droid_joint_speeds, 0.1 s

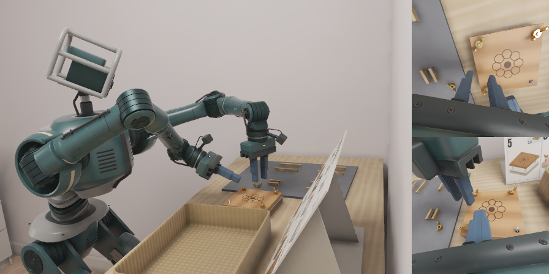R joints 119 -12 -118 104 -130 76 124, 473 120 89, 88 11 -47, 12 -99 0, 0. L joints 103 30 -99 78 -78 92 18, 535 162 84, -2 1 -100, -50 -87 0, 29. Torso joints 247. Base. Camera 871 -953 493, -41 89 -22, 91 40 -9

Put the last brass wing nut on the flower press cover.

[-0.18, -0.18, 0.17, -0.35, 0.27, 0.39, -0.06, 1.00, 0.06, 0.59, -0.12, 0.41, -0.02, -0.05, 1.44, 0.74, -0.001, 0.000, 0.000, 0.00]
